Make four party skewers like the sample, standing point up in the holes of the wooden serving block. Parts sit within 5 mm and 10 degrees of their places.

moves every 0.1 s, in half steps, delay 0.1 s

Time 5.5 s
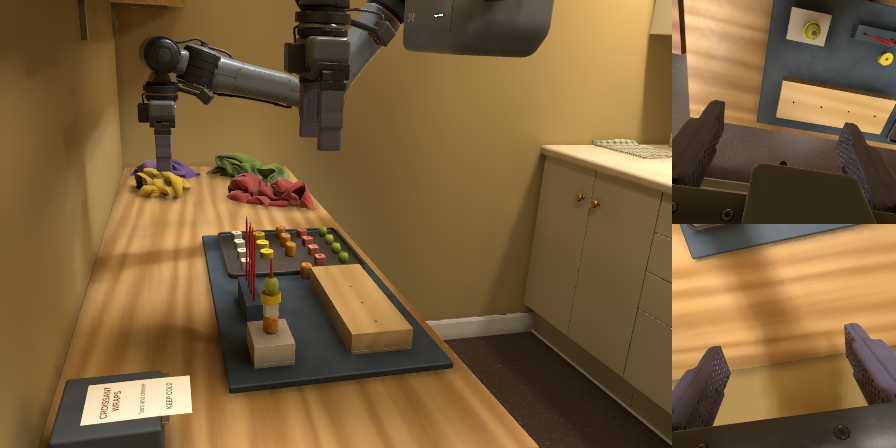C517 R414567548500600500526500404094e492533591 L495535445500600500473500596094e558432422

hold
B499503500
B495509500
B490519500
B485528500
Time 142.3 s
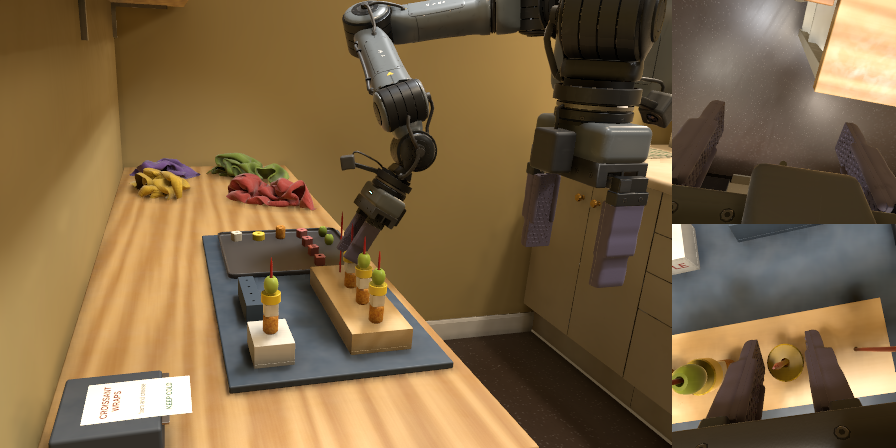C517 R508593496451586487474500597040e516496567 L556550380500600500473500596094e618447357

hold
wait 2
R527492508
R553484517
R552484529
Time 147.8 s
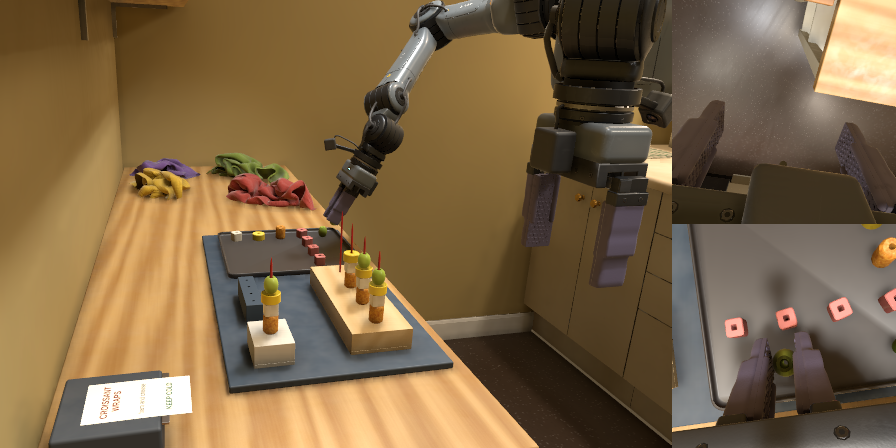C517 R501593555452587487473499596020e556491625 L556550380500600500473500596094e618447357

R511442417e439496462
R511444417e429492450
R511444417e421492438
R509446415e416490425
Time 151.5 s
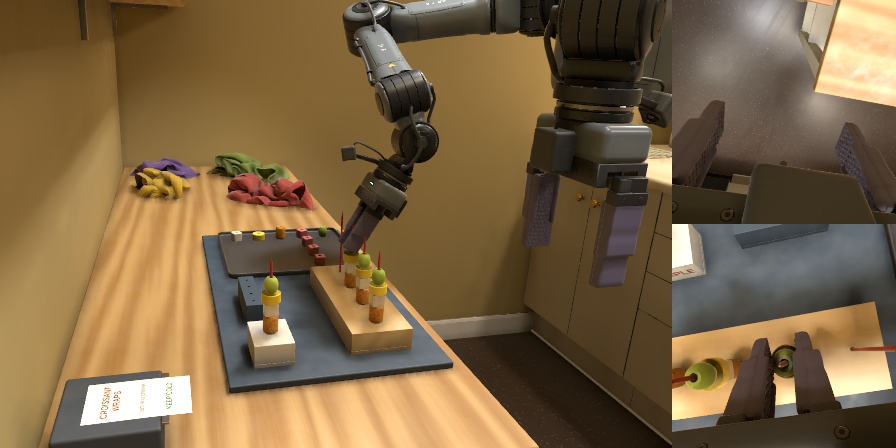C517 R508589496451586487474500597020e516496568 L556550380500600500473500596094e618447357

hold
hold
hold
hold
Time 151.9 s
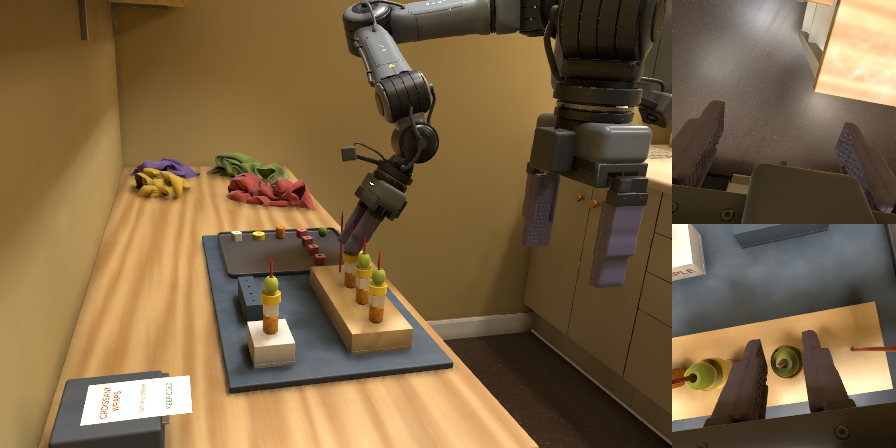C517 R508589496451586487474500597033e516496568 L556550380500600500473500596094e618447357

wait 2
R527490508
R553482517e496494491
R553484527
R535488539
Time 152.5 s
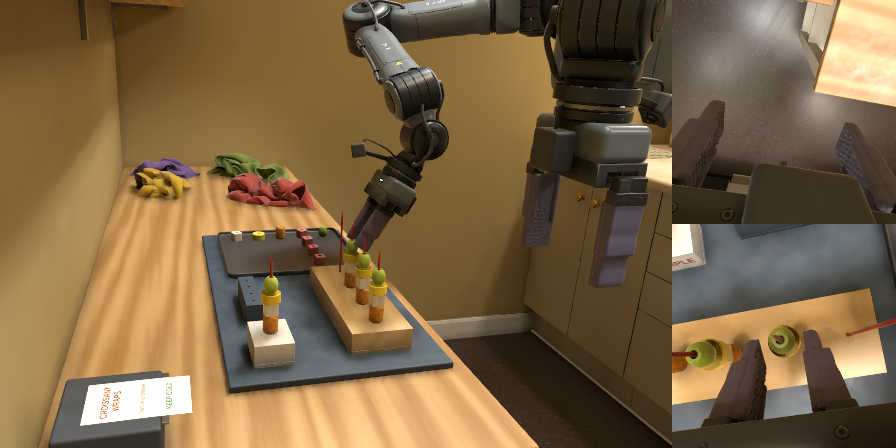C517 R514587498451586487474500597033e516495567 L556550380500600500473500596094e618447357

R509492562
R486500581
R469506592
R460510593
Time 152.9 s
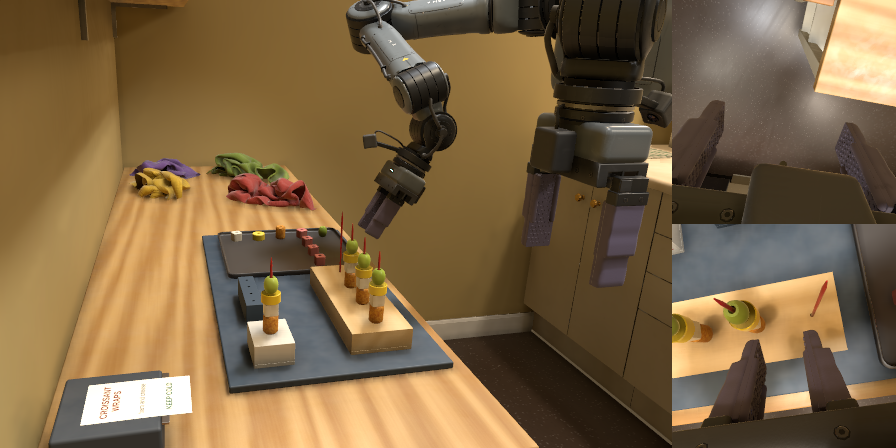C517 R516586513451586487474500597033e523493589 L556550380500600500473500596094e618447357

R454514591e575480626
R447516588500498500500e576482603
R443520586e570488580
R442524584e565498565
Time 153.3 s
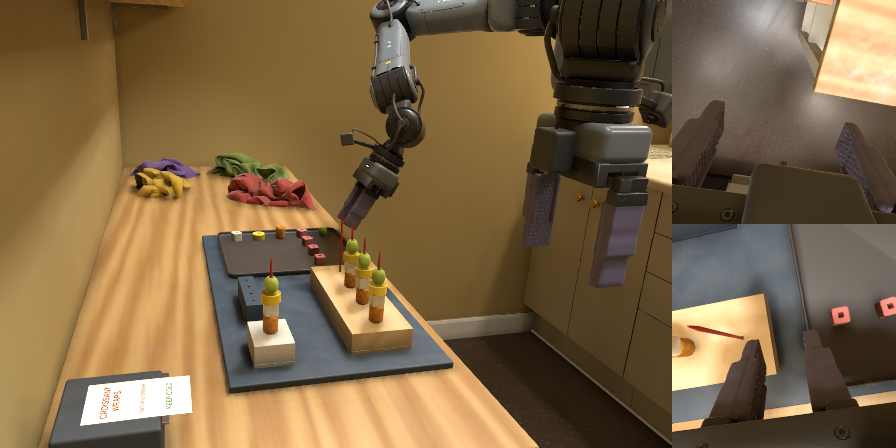C517 R507589531451586487474500597033e535490608 L556550380500600500473500596094e618447357

R440524581e560510551
R440524581e546504538
R441524583
R438522582500500500500
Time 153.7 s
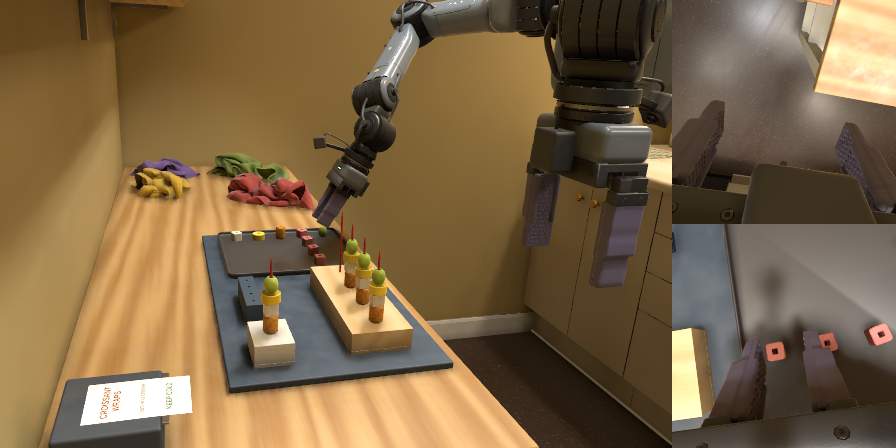C517 R493594550451586487474500596033e548490620 L556550380500600500473500596094e618447357

R441524583
R442524582
R442524582
R443522576500500500500
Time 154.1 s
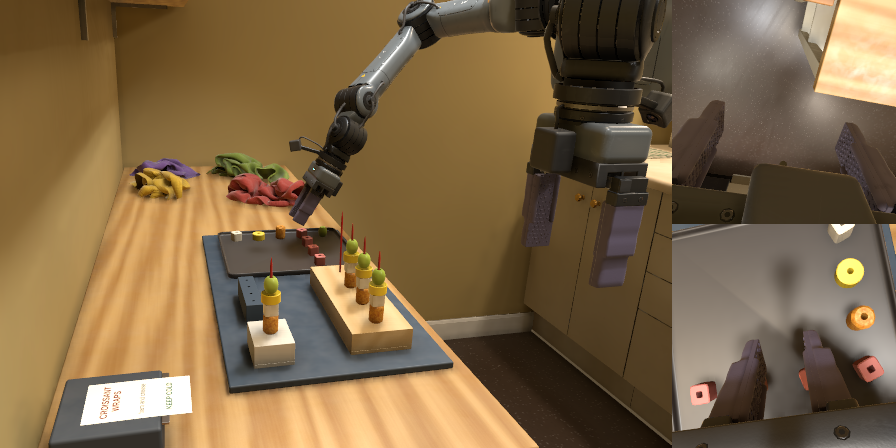C517 R480600568452587487473500596033e551490622 L556550380500600500473500596094e618447357

R456518560
R470512541
R483506521500500500500
hold
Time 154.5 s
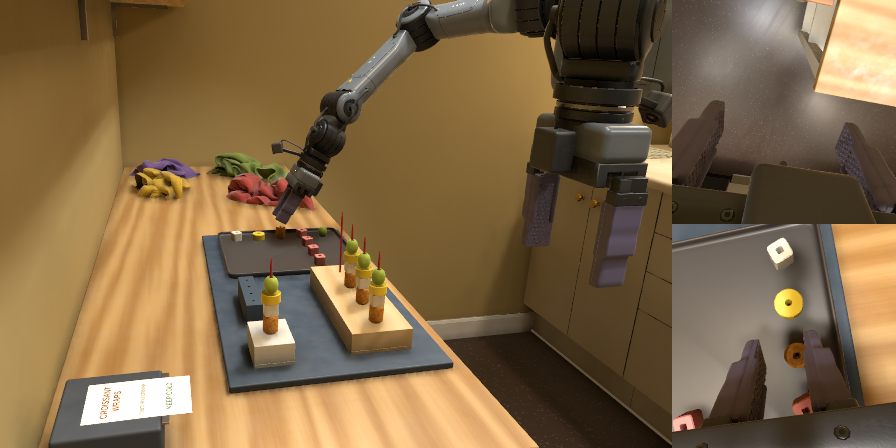C517 R470604582452587487473500596033e550492621 L556550380500600500473500596094e618447357

hold
hold
R500522500e485504489
R500542500500500500497
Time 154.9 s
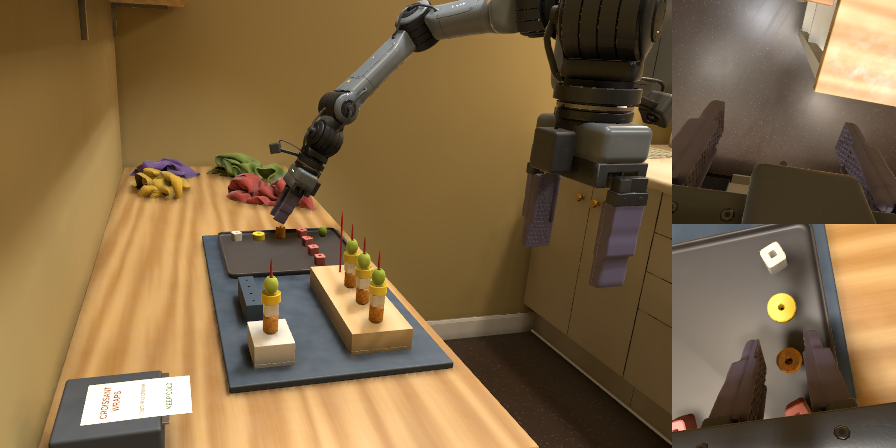C517 R469604582452587487473500596033e550492621 L556550380500600500473500596094e618447357

R500540500
R501530502500502500500
R500516500
hold
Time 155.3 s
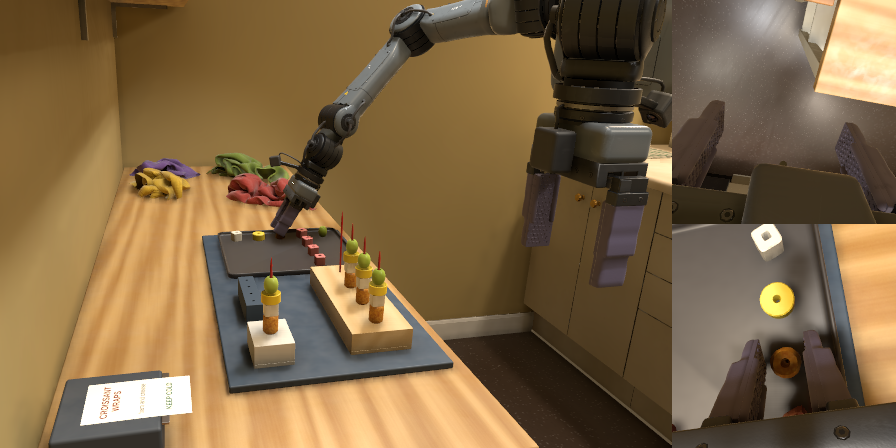C517 R469612583452587487474500596033e546495618 L556550380500600500473500596094e618447357

R500500500500500500497
hold
R500500500500500500497
hold
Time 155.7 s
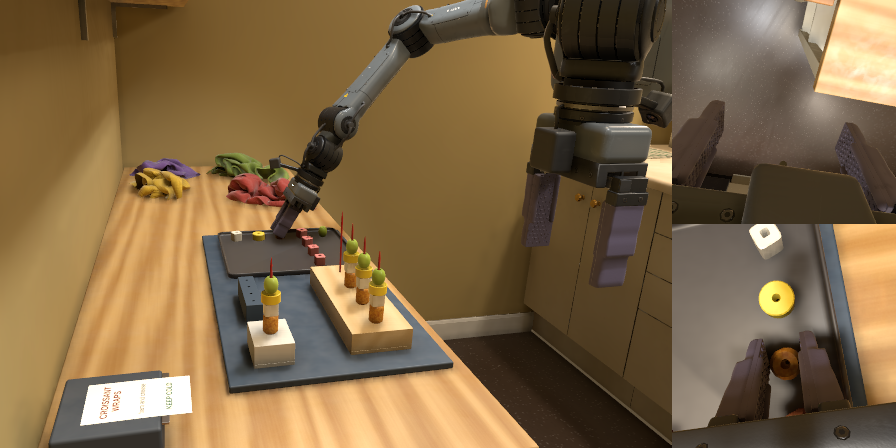C517 R469613582452587487474500597027e546495617 L556550380500600500473500596094e618447357

R500500500500500500497
hold
hold
R504474492
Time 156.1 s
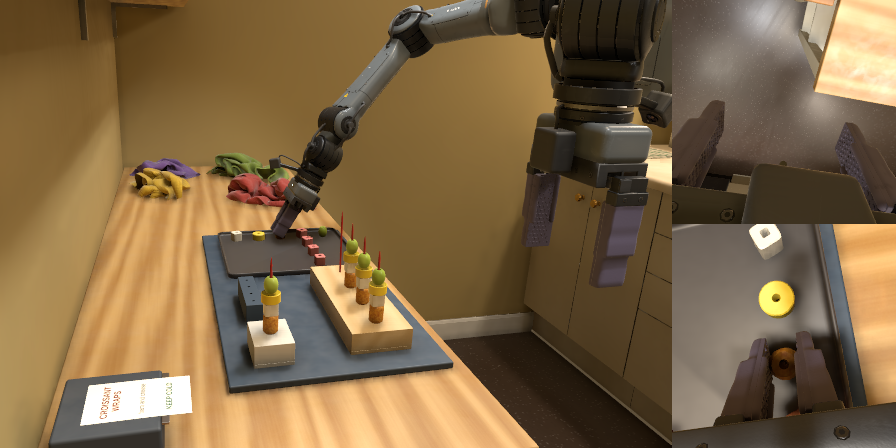C517 R469613582452587487474500597022e546495617 L556550380500600500473500596094e618447357

R510450483
R522444465
R534450444
R540450431
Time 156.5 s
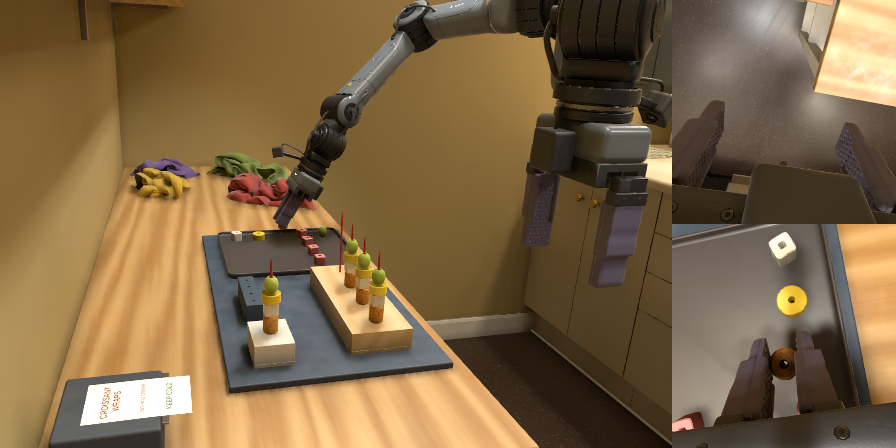C517 R472604578452587487474500597022e549492621 L556550380500600500473500596094e618447357

R545450428
R546452426
R545452425e492488496
R543450426500498500500e484482491
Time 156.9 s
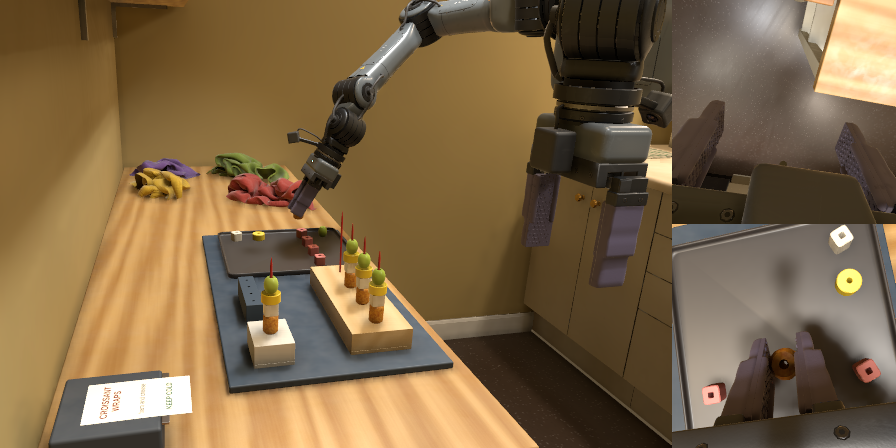C517 R482593563452587487474500597022e552489623 L556550380500600500473500596094e618447357

R543450426e478486486
R543452426
R543452426
R543454429
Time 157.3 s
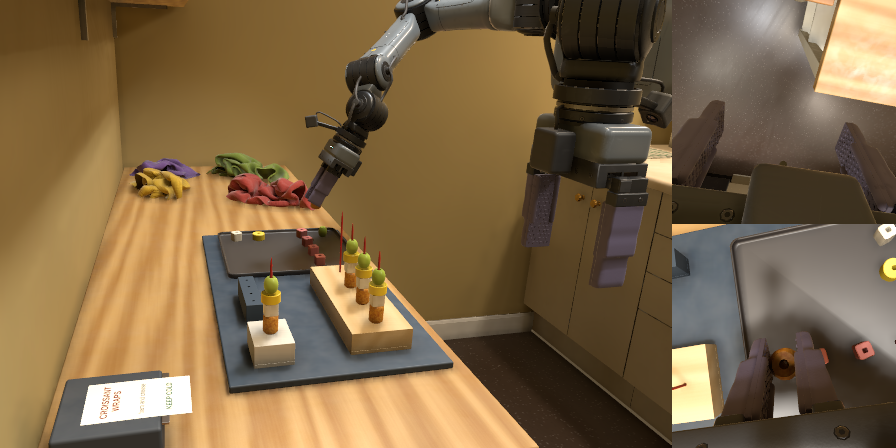C517 R492582546452586487473500596022e547486620 L556550380500600500473500596094e618447357

R541456433
R533464446
R523476462
R512488482
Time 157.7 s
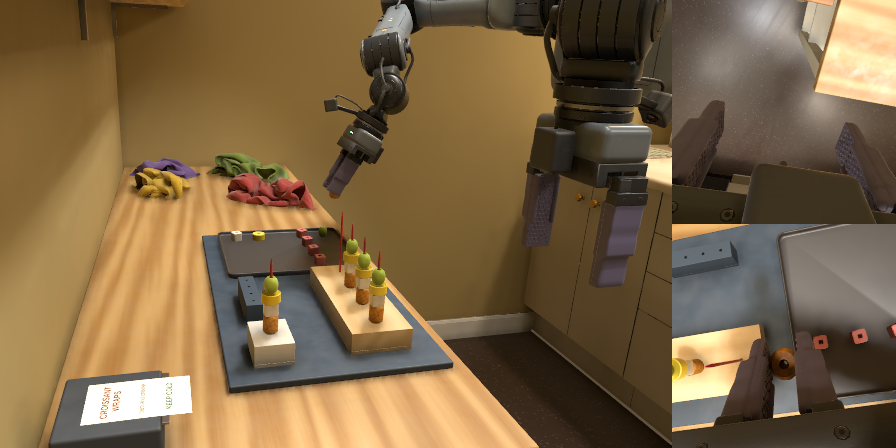C517 R501572532452586486473500596022e538484611 L556550380500600500473500596094e618447357

hold
hold
hold
R502502474
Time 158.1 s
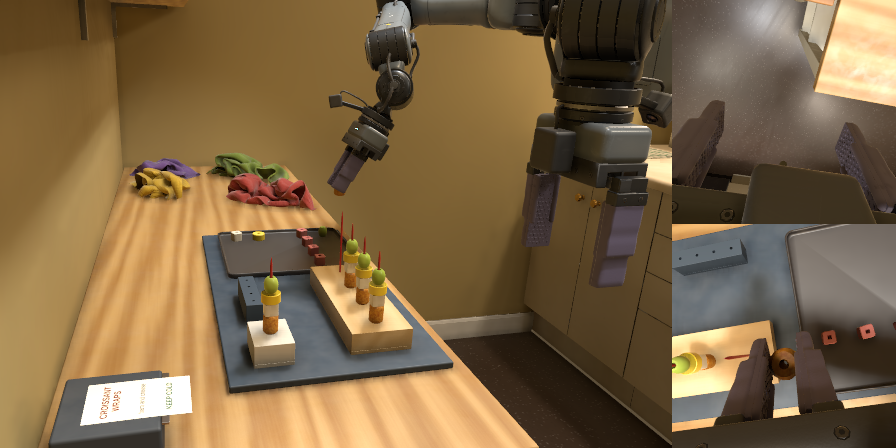C517 R502571529452587487473500596022e535483609 L556550380500600500473500596094e618447357

R503502449e450490439
R503504434e443492425
R505506441
R506510457
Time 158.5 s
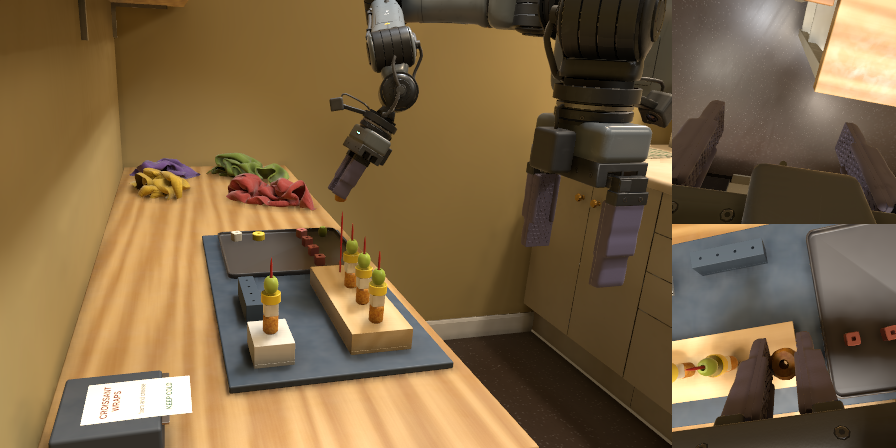C517 R503572519452587487473500596022e527482598 L556550380500600500473500596094e618447357

R504514475
R500520490
R499526498
R500540500
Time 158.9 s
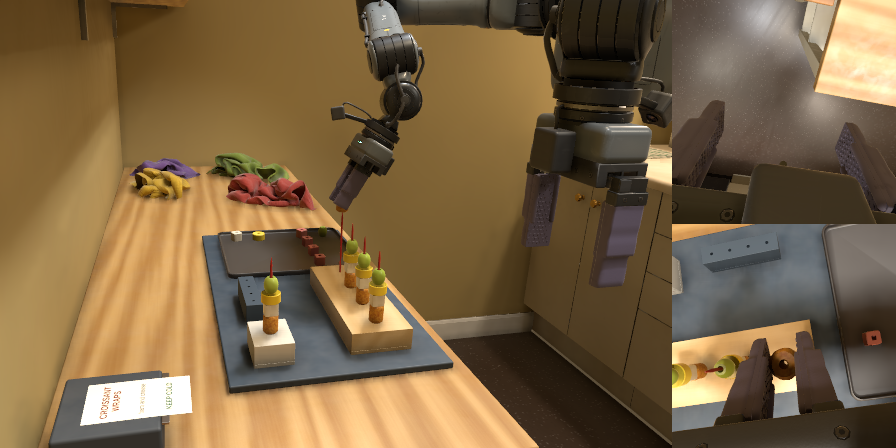C517 R503575514452587487473500596022e523484590 L556550380500600500473500596094e618447357

R500556497
R500572497
R500582497e500540490
R502582499
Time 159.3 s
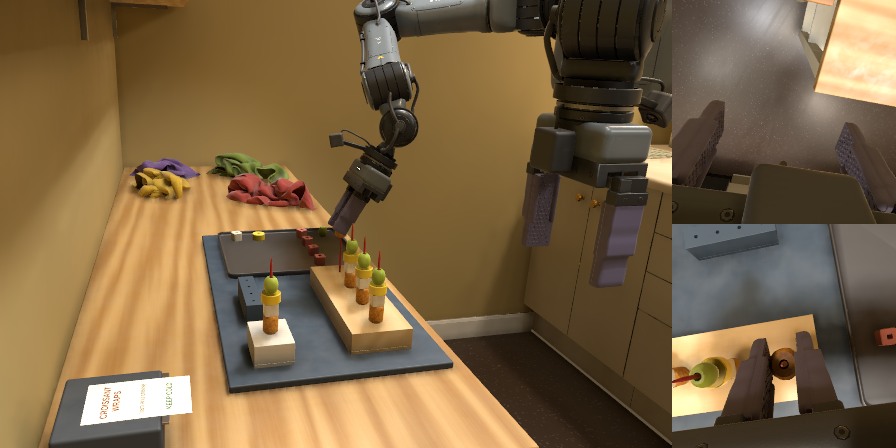C517 R503589513452587487473500596022e523492589 L556550380500600500473500596094e618447357

R500574497
R502556499
R500534500
R500514500
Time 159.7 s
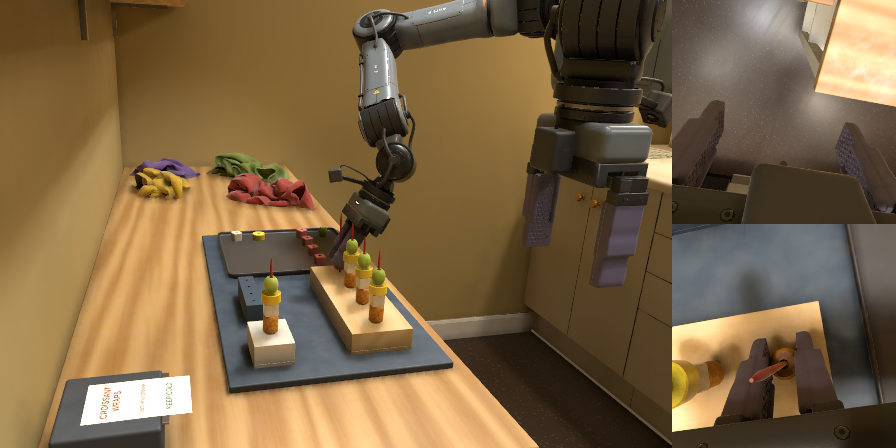C517 R504604513452587487473500596022e523500587 L556550380500600500473500596094e618447357

R500504500500500500512
hold
hold
hold
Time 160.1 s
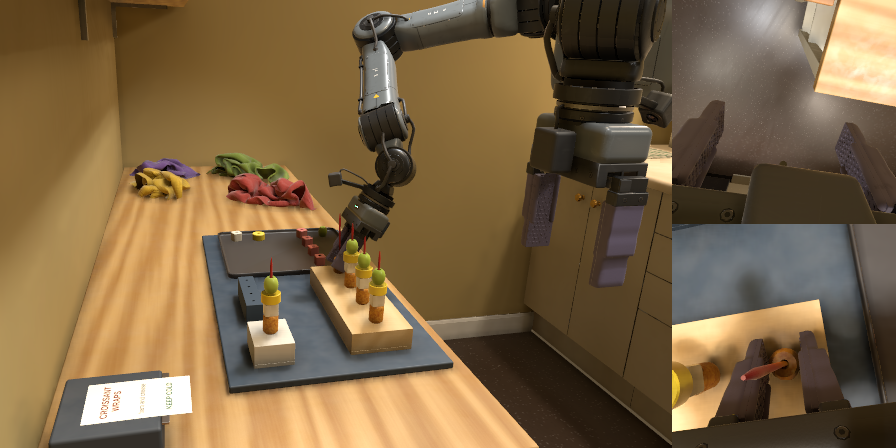C517 R504605513452587487473500596033e523501586 L556550380500600500473500596094e618447357

hold
hold
R523482506
R548464513
R553462519
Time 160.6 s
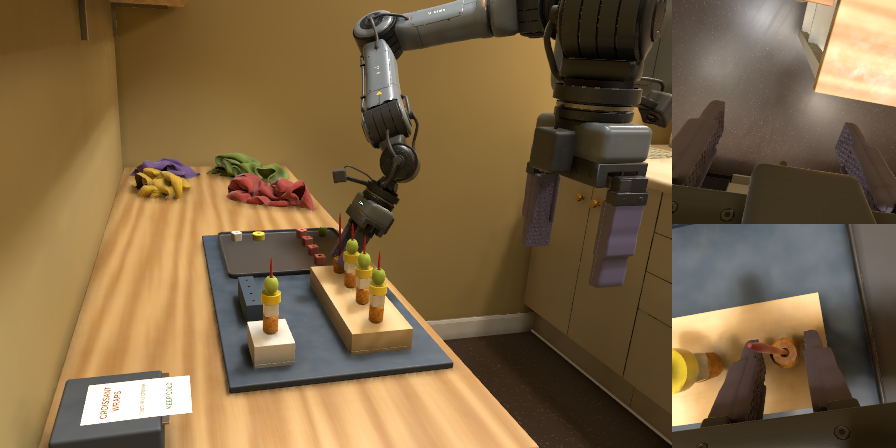C517 R509601514452587487473500596034e524500589 L556550380500600500473500596094e618447357

R544468521e507486520
R516480530499498498500
R488494542500494500500
R457504554500492500500
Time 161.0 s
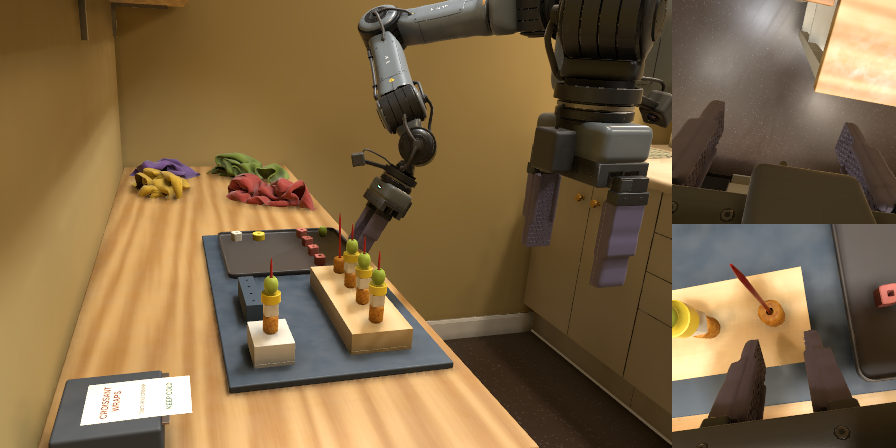C517 R513596520452587486472500596034e526497594 L556550380500600500473500596094e618447357

R435506557500490500500e551488574
R420508563500488500500
R418510564500488500500
R415508564500488500500
